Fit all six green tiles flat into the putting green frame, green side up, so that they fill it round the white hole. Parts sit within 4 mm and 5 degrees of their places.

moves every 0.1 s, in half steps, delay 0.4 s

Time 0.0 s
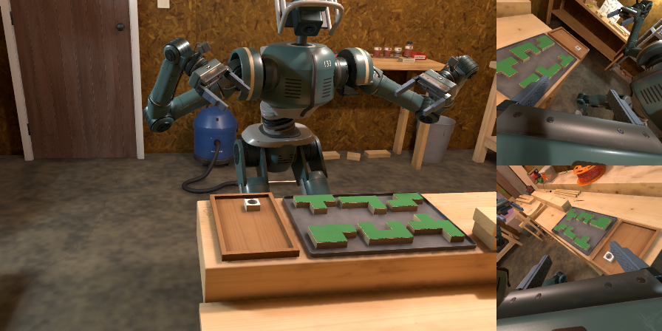C523 R495579545579551467451521415110e429612601 L625584575418547468453475584110e675608649

hold
B500499500
B501496499
B501493498
B502489497
B503485496
B503482495
B504479495
B504476494
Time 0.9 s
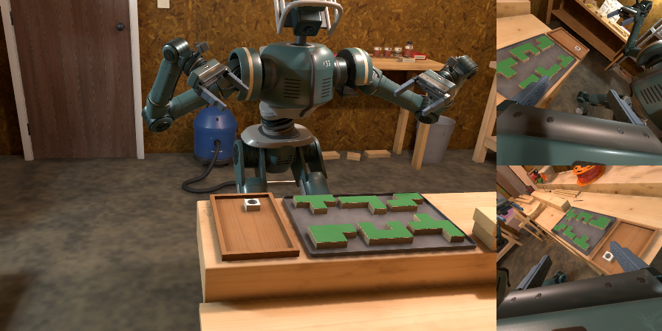C523 R492579544579551466451521415110e426612600 L622584574418547468453475585110e672608647

B505473493
B505470492
B506468492
B506465491
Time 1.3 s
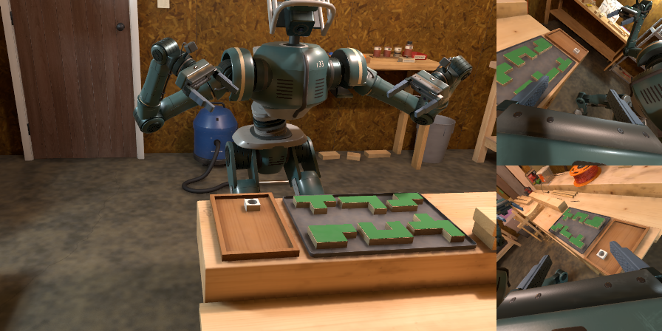C523 R484579541579551465450521416110e418612598 L614584569417547469454475585110e664608641

B506464490
B506463490
B507462490
B507461490
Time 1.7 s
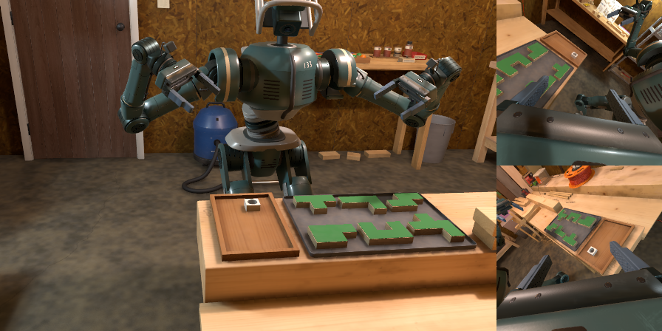C523 R469579536578551464448521417110e404612595 L601584561417547471456475586110e652608631

B507460490
B507460490
B507461490
B507462490
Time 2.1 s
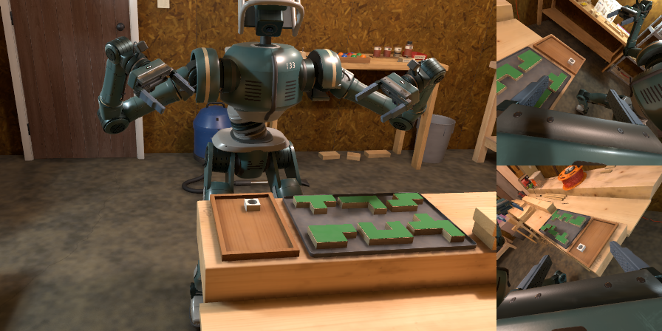C523 R449579530577551461445521419110e388612591 L581584551416547474459475588110e636608620

B506463490
B506463490
B506465491
B506468492
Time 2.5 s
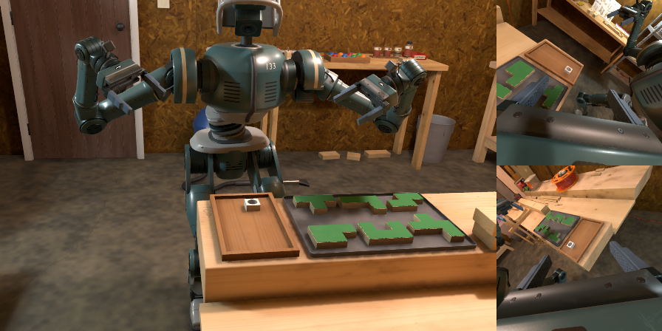C523 R430579525575551459443521421110e371612588 L563584542415547477462475589110e620608610

B505470492
B505473493
B504475494
B504478494
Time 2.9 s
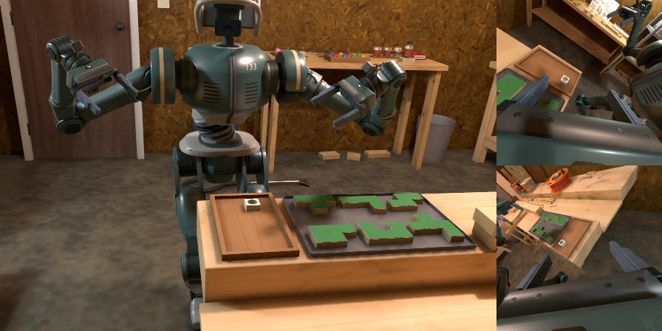C523 R413579521574551457440521422110e355612586 L546584534414547479464475590110e605608600

B503481495
B503485496
B502489497
B502492498
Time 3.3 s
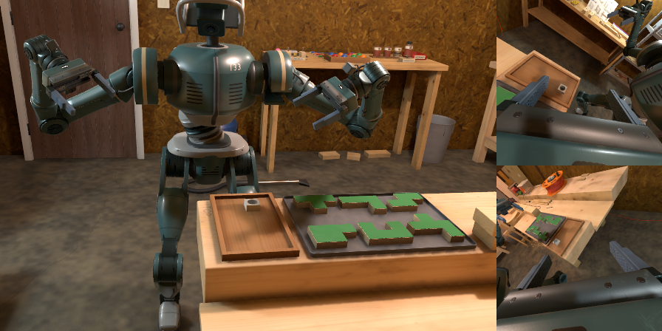C523 R402579519574551455439521423110e344612584 L535584530414547481466475591110e595608594

hold
hold
hold
hold
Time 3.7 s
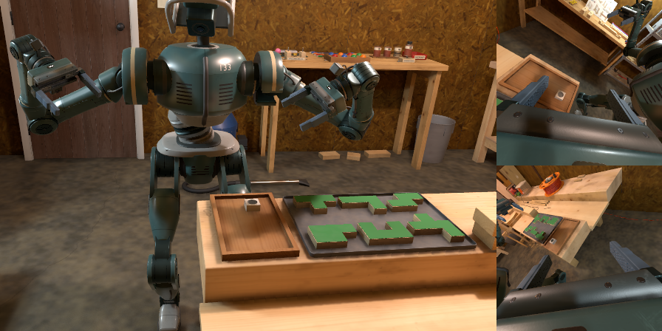C523 R395579518573551454438521424110e339612584 L528584527414547482467475591110e589608591

hold
E502500
E518499
E547498
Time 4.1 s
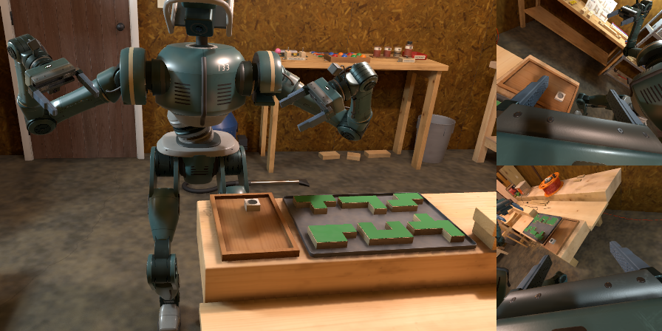C523 R395579518573551454438521424110e339612584 L528584527414547482467475591110e589608591

E582496
E611494
E626493
E623494
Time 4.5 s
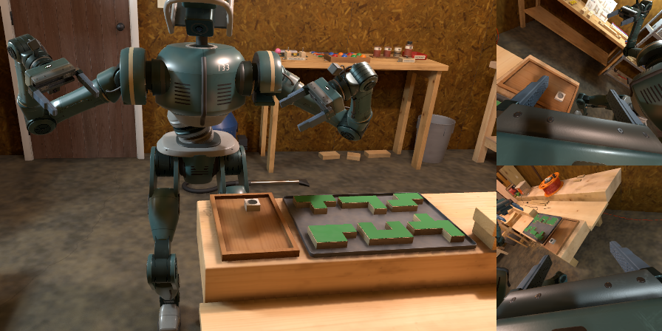C523 R395579518573551454438521424110e339612584 L528584526414547482467475591110e589608591

E603495
E569497
hold
hold
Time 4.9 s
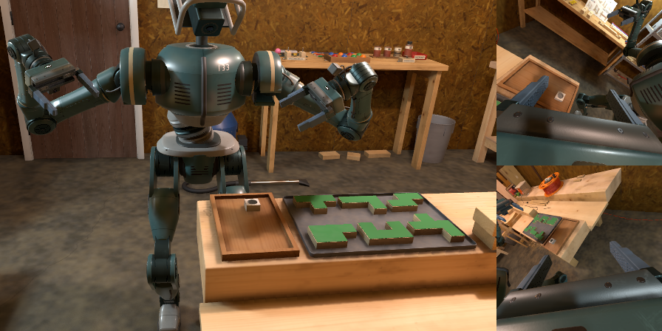C523 R395579518573551454438521424110e339612584 L528584526414547482467475591110e589608591

hold
hold
hold
hold
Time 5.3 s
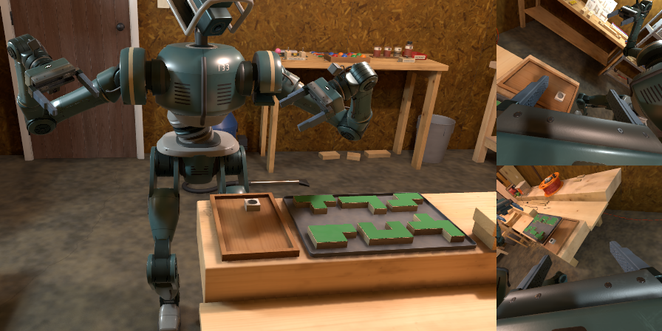C523 R395579518573551454438521424110e339612584 L528584526414547482467475591110e589608591

L507504498499492499460
L516508498499484499460
L525514500499474496460
L534518497499466496460
L541522498499462496460
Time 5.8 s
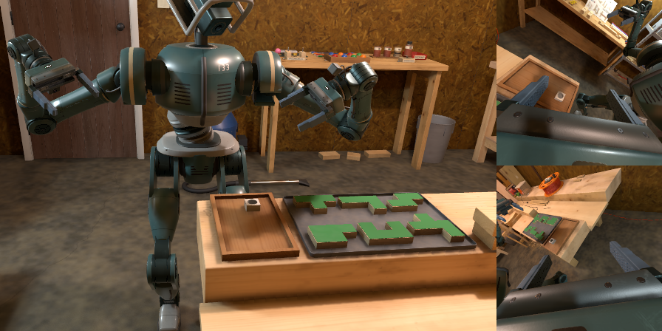C523 R395579518573551454438521424110e339612584 L528584526414547480465475590109e590608592

L545524499500462494500
L547526501500462494500e497514558
L548526499500462494500e488528547
L548526499500462494500
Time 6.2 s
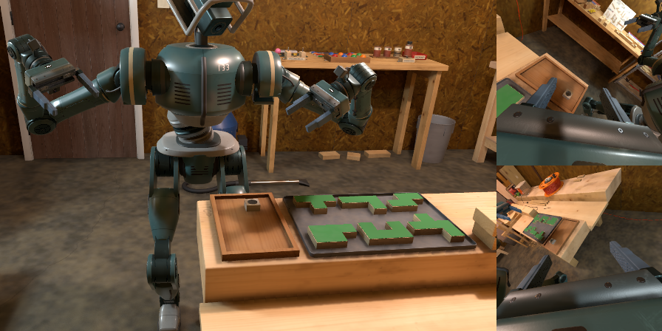C523 R395579518573551454438521424110e339612584 L535588526423549460444477580073e593607605

L550524501500462494500
L548524502500462494500
L548526502501462496500
L551526502503462494500
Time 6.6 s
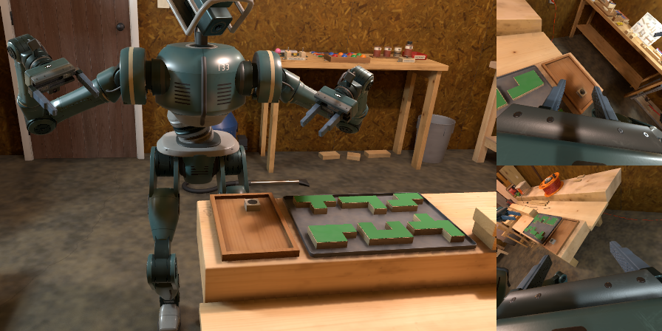C523 R395579518573551454438521424110e339612584 L546593526439552440423480561051e591611616

L551526502503464494500
L550526504503464494500
L551526505501462496500
L551526505503462497500
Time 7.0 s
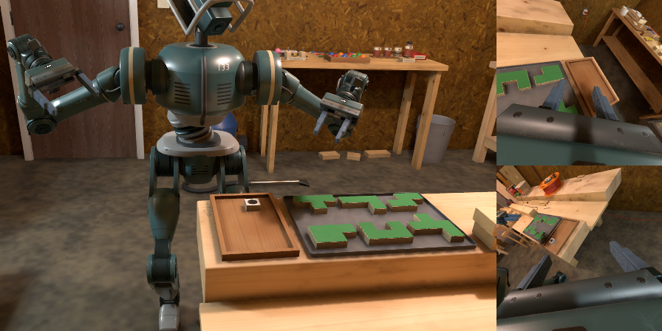C523 R395579518573551454438521424110e339612584 L557599526460554426408483536051e587618623

L551524505504462496500
L550524506504462496500
L551526508504462496500
L551526508504462496500
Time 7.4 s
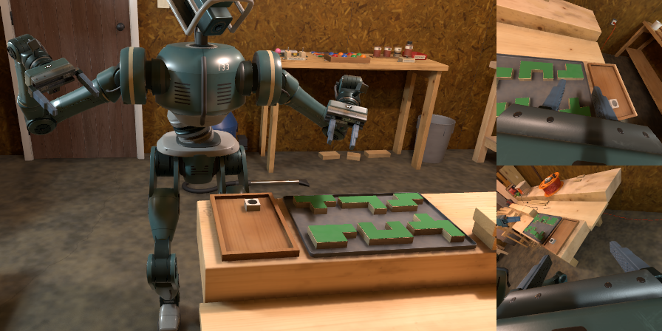C523 R395579518573551454438521424110e339612584 L568604527484556419402485510051e583622628

L551526508504462499500
L550526509504462499500
L551526511506462497500
L551526511506462497500
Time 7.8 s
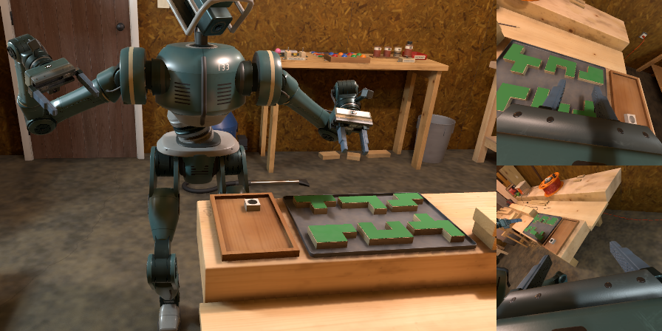C523 R395579518573551454438521424110e339612584 L579609529508559420403488481051e581624631

L551524511504462499500
L550524512504462499500
L548524511504464499500
L550524512506462500500
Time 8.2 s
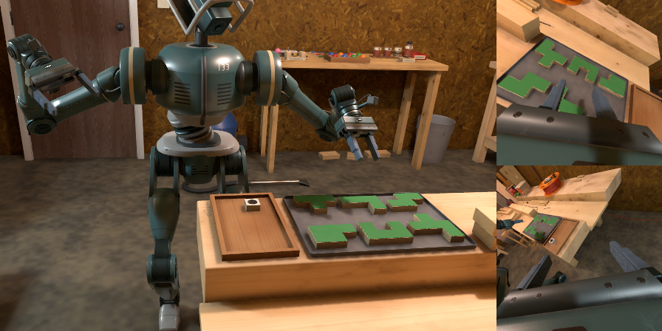C523 R395579518573551454438521424110e339612584 L589615531531561427412490454051e580625631

L548524513506462500500
L548526513506462500500
L548526513504462501500e520480488
L547524515504462501500e532458492
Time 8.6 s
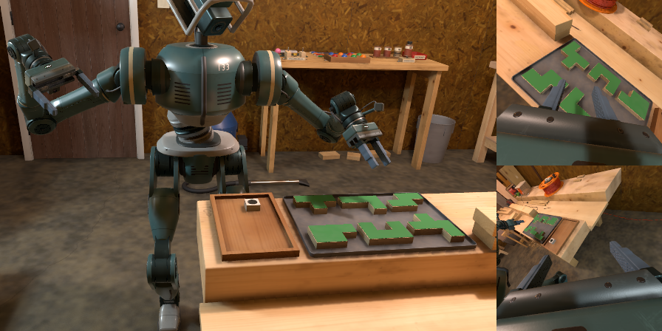C523 R395579518573551454438521424110e339612584 L600620533549564441428492431051e581625629

L545524514504464501500e538444492
L545524514504462501500e537440488
L545524514504462501500e535438484
L544520515503462503500e532438478
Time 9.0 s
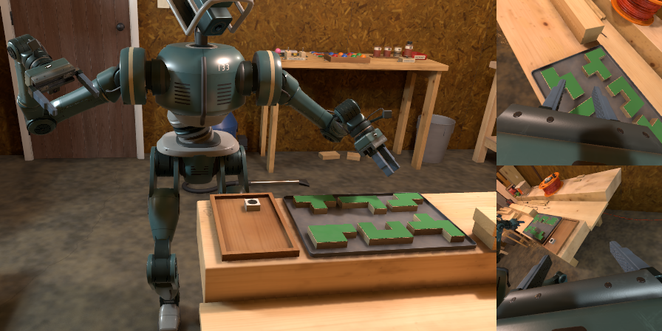C523 R395579518573551454438521424110e339612584 L612626536564566462453495412051e585620626

L544516515503462503500e528442474
L541508515504462504500e522450469
L538504515504464504500e515464467
L533510515501466504500e505490469
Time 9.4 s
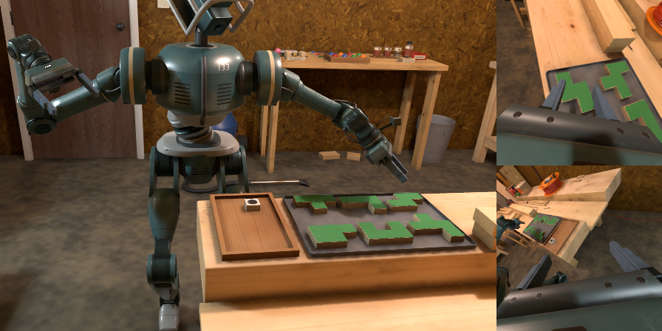C523 R395579518573551454438521424110e339612584 L621631539571568483479497402051e592607623

L524520512501468504500e498510470
L513524507501476501500e497512475
L506522503501486501500e497510486
L501514501e498504493
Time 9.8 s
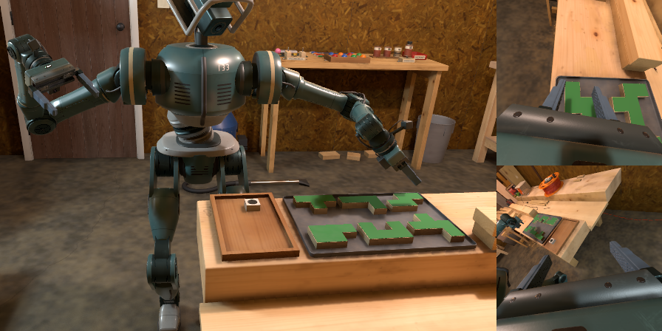C523 R395579518573551454438521424110e339612584 L628633542572570501502499400051e595600616

L500506500500498500500
hold
L500500500
L500500500
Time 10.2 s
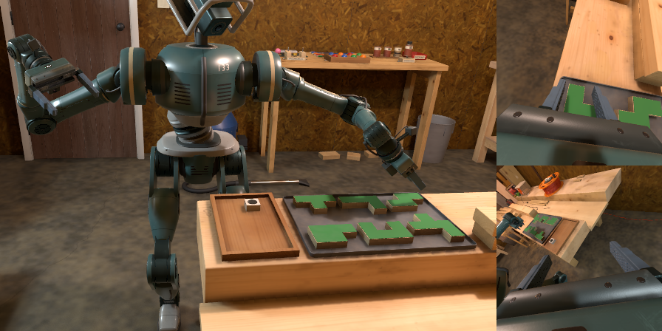C523 R395579518573551454438521424110e339612584 L630637543570571511515500401051e595602612

L500512500e503492503
L497526500499502501500e506482503
L499532501e504486504
L500530500499500501500e503490503
L500526500
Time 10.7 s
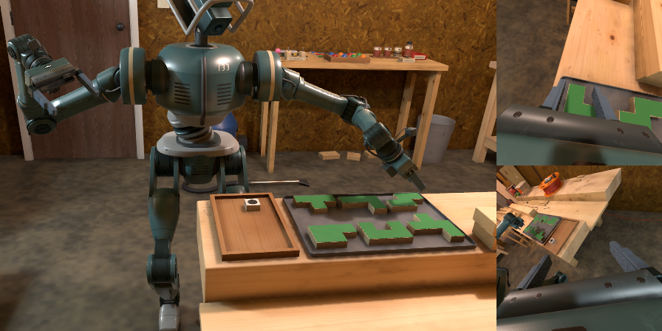C523 R395579518573551454438521424110e339612584 L630638543570571511515500401051e595602612

L500520500
L500516500
L500508500
hold
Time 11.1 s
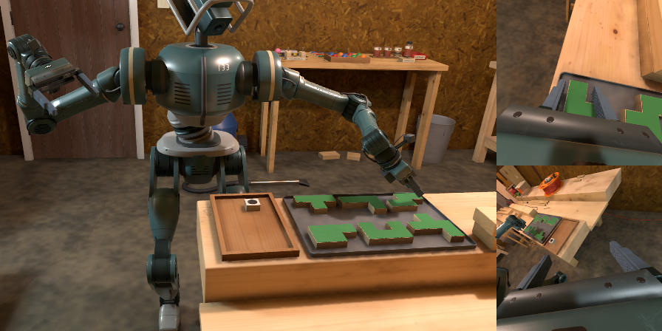C523 R395579518573551454438521424110e339612584 L630644543569571510515499401051e596600613

hold
L500502500500500500479
hold
L500500500
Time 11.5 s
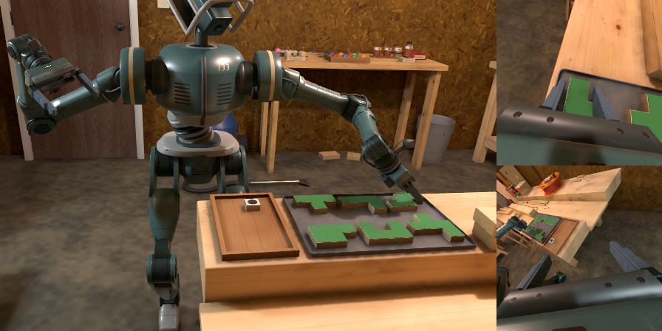C523 R395579518573551454438521424110e339612584 L630647543569571510515499401051e595601613

hold
hold
hold
L500498500
L500488500
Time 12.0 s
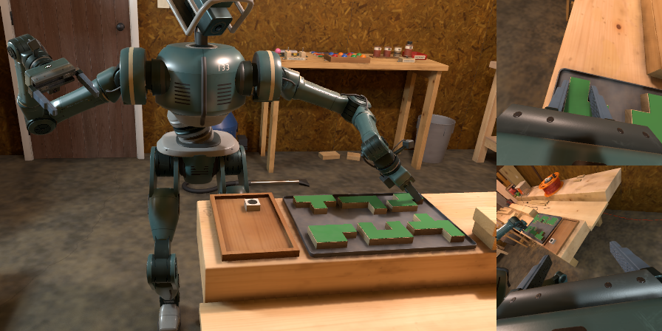C523 R395579518573551454438521424110e339612584 L630647543569571510515499401038e595601613

L499476499500502500500
L491462497500506500500
L480452495500512500500
L457454486500520500500
L436460480500528500500
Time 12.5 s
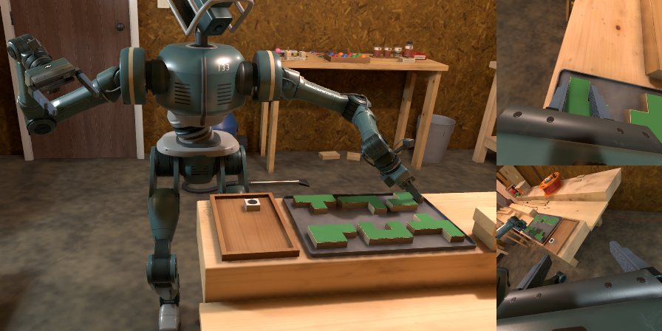C523 R395579518573551454438521424110e339612584 L630644543570571509514499401038e596600613

L415468476500532500500
L402472472500534500500
L396484472500534500500
L395496470499534501500e493526476
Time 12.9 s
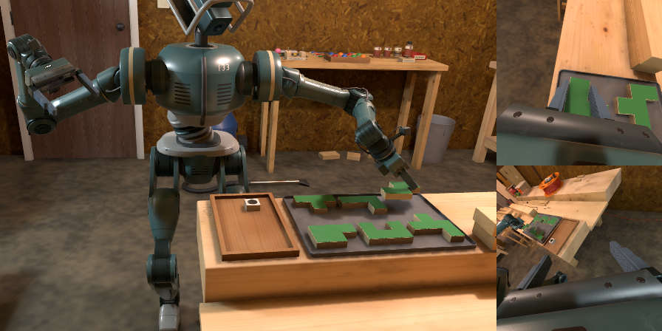C523 R395579518573551454438521424110e339612584 L621635540570571499500499400038e597594615

L395502470499532501500e494524469
L394502472501532501500e492520459
L394502472501534501500e492512453
L394500472500534500500e492506448
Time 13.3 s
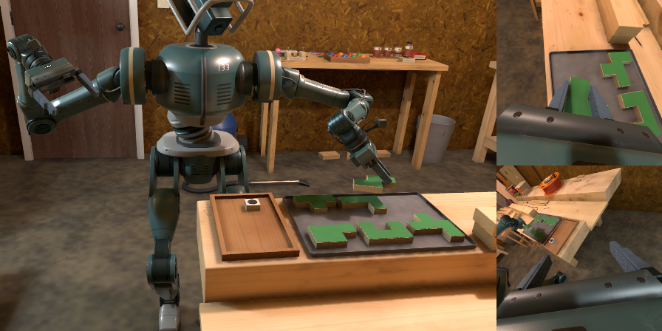C523 R395579518573551454438521424110e339612584 L600631535568571481475499403038e596598612

L394502472500532500500e491506441
L394502472500532500500e485506435
L394502472500534503500e481504434
L392500473500534503500e478496428
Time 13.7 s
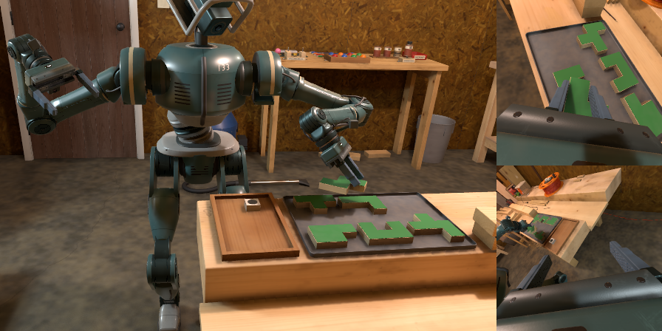C523 R395579518573551454438521424110e339612584 L577631529562571465452499412038e594601602

L392500473500532500500e475488420
L392500473500532500500e469480417
L391500472501534501500e465474418
L389500473501534501500e462466418
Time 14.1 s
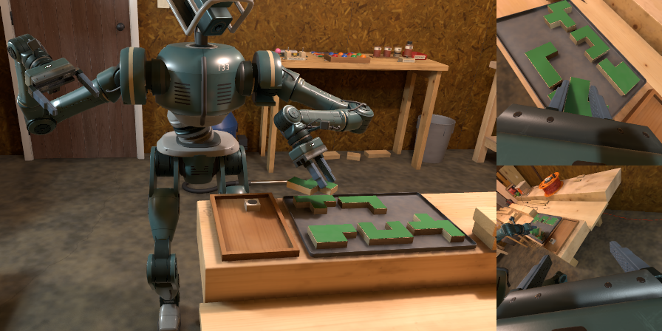C523 R395579518573551454438521424110e339612584 L551631522550571450430499429038e590602587

L391500475499534501500e452458420
L391502475499534501500e448454424
L395506476501534501500e444452431
L402512477501532501500e447474446
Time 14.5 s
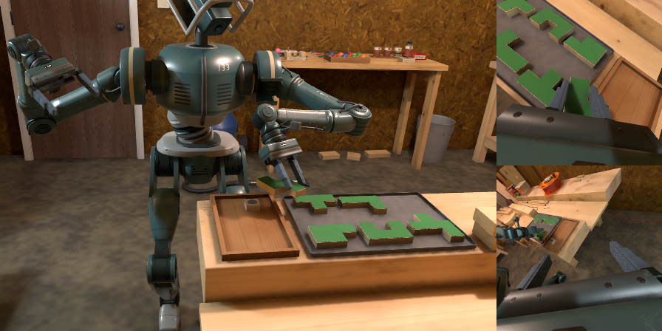C523 R395579518573551454438521424110e339612584 L530631517538571440416499446038e582596569

L418518481500532500500e461496465
L438520487499530501500e477508483
L460522492499522501500e487510493
L479522496501512501500
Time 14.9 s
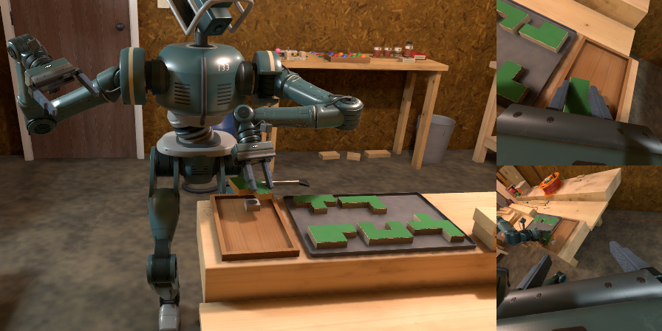C523 R395579518573551454438521424110e339612584 L508632512523571433405500468038e571588554

L491514497501506501500
L497504500500502500500
hold
hold
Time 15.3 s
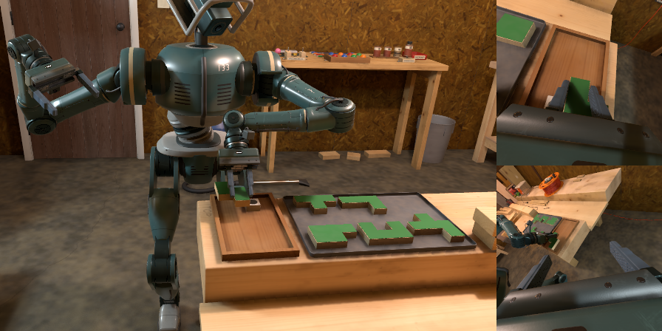C523 R395579518573551454438521424110e339612584 L498637510511571430401499484038e567589551

L503502500
L504506501
L504508501
L501508501
L500510500
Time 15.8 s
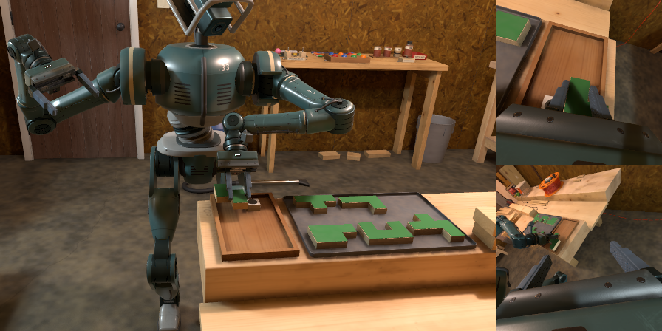C523 R395579518573551454438521424110e339612584 L498638510511571430401499484038e567590551

L500510500
L501510499
L504510499
L504512499
